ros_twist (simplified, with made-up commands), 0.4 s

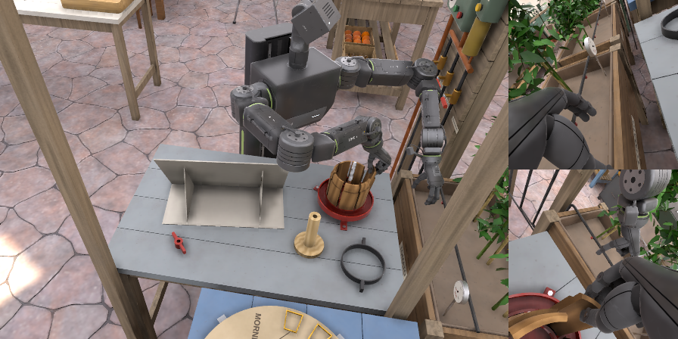R 389 119 916, 1 -18 -98, 42 90 -16, 3, tips 12 32 105, 20 47 104, 4 47 105, -8 36 47, -19 36 43. L 505 272 827, -5 -19 -98, -98 20 1, 69, tips 13 2 104, 19 -80 105, 6 -81 105, -8 -34 55, -18 -34 49. Base. Camera 996 -753 1837, -61 39 -69, 51 86 3

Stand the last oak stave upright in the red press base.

right_twist: {linear: {x: -0.002, y: -0.024, z: -0.005}, angular: {x: 0.20, y: -0.02, z: -0.01}}
right_gripper: {position: 0.000}
right_thumb: {thumb_x: 0.000, thumb_y: 0.000, thumb_z: 0.000}
right_index: {index_x: 0.000, index_y: 0.000, index_z: 0.000}
right_middle: {middle_x: 0.000, middle_y: 0.000, middle_z: 0.000}
right_ring: {ring_x: 0.000, ring_y: 0.000, ring_z: 0.000}
right_little: {little_x: 0.000, little_y: 0.000, little_z: 0.000}
left_twist: {linear: {x: 0.000, y: 0.000, z: 0.000}, angular: {x: 0.00, y: 0.00, z: 0.00}}
left_gripper: {position: 0.069}
left_thumb: {thumb_x: 0.000, thumb_y: 0.000, thumb_z: 0.000}
left_index: {index_x: 0.000, index_y: 0.000, index_z: 0.000}
left_middle: {middle_x: 0.000, middle_y: 0.000, middle_z: 0.000}
left_ring: {ring_x: 0.000, ring_y: 0.000, ring_z: 0.000}
left_little: {little_x: 0.000, little_y: 0.000, little_z: 0.000}
cmd_vel: {linear: {x: 0.000, y: 0.000}, angular: {z: 0.000}}
